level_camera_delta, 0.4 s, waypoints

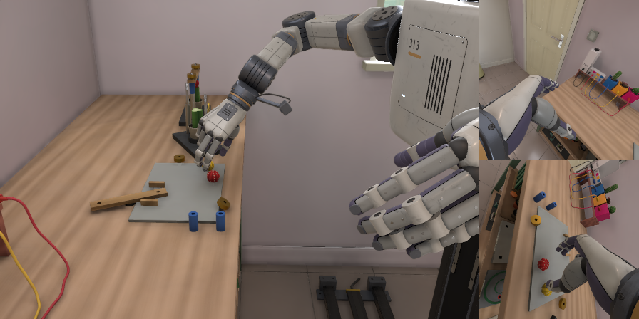R -62 444 977, -32 93 20, -53 0 -85, 68, tips 15 5 124, 24 88 125, 6 88 126, -10 40 66, -21 40 59. L 134 188 360, -66 62 43, 54 -1 84, 96, tips 15 12 123, 21 -106 124, 4 -106 125, -13 -107 122, -28 -104 102. Base. Camera 513, 0 42 91, 100 0 0

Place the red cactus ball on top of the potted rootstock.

R500524499500500500480t500508500i500492500m500492500r500500499l500500499 L500500500 B500500500
